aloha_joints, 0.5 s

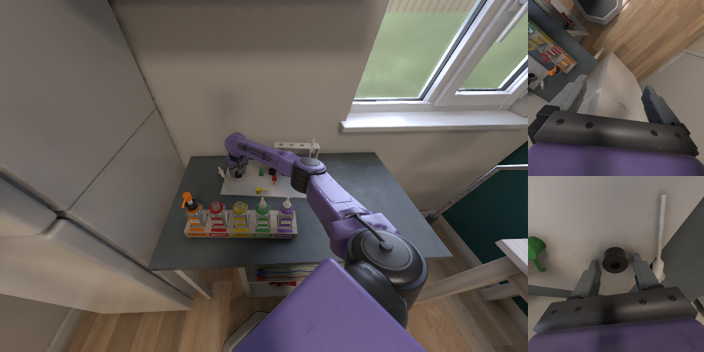R joints 72 32 104 47 -84 -86 52, 691 -331 27, 20 -4 -98, 20 98 0, 55. L joints 170 39 49 86 27 -152 100, 380 250 533, 0 0 -100, 0 100 0, 94. Torso joints 716. Base. Head -38 46. Camera 114 -49 653, 55 -43 -72, -61 -79 0
[2.963, 0.681, 0.862, 1.498, 0.471, -2.646, 1.739, 1.00, 1.264, 0.554, 1.814, 0.814, -1.472, -1.503, 0.907, 0.58, 0.716, 0.000, 0.000, 0.000, -0.661, 0.804]

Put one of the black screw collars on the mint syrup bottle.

[2.964, 0.680, 0.862, 1.497, 0.472, -2.647, 1.740, 1.00, 1.259, 0.549, 1.821, 0.807, -1.479, -1.502, 0.903, 0.36, 0.716, 0.000, 0.000, 0.000, -0.661, 0.804]
